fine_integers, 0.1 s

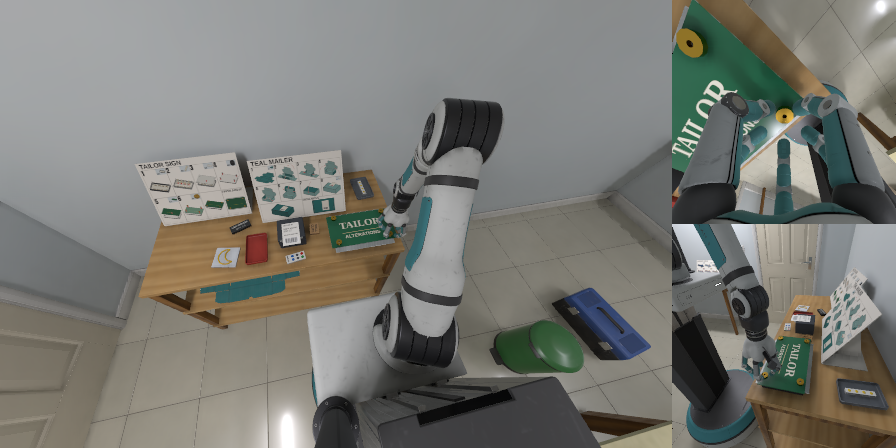R 492 -172 894, 0 0 -100, -98 22 0, 46, tips 0 -31 147, 29 -10 146, 18 25 146, -18 25 146, -29 -9 146. Base. Head -11 55. Camera 13 171 1713, 56 -11 -82, -20 -98 0
49183,-17233,89396,19638,-24510,9,4557,0,-3080,14654,2940,-950,14633,1816,2505,14642,-1824,2458,14643,-2937,-924,14633,0,0,0,-2004,9639

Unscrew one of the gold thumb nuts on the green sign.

49149,-17295,88971,19792,-24374,2,4071,0,-2730,14654,2640,-850,14633,1616,2205,14642,-1624,2208,14643,-2637,-874,14633,-1,4,0,-2000,9639
